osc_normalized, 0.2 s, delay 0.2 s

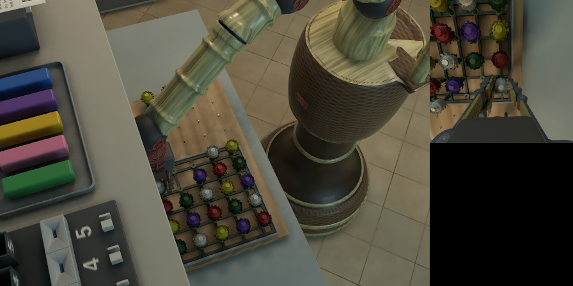R 756 90 91, -1 0 -100, 98 -18 0, 33. Camera 941 637 1272, -28 -43 -86, -86 51 2

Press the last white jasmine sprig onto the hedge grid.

[-0.001, -0.001, -0.034, 0.000, 0.000, 0.000, 0.62]
